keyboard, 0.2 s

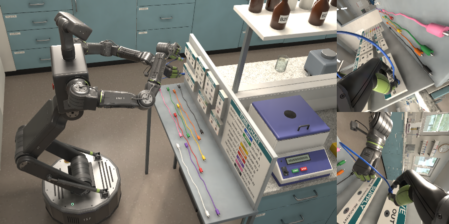R 149 1118 1758, 73 65 21, -28 1 96, 2, tips 15 36 124, 16 59 125, 6 45 63, -10 43 56, -22 42 51. L 158 1260 1806, 92 27 28, -29 0 96, 0, tips 16 -36 124, 16 -54 124, 6 -44 68, -10 -42 60, -22 -40 54. Base. Camera 1373, 5 66 75, 100 -7 0

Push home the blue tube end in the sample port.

R> d11 w4 x2 L> a5 r1 s2 z10 thumb 0 8 1 index -1 -10 1 middle 0 0 1 ring 0 0 4 little 0 0 1
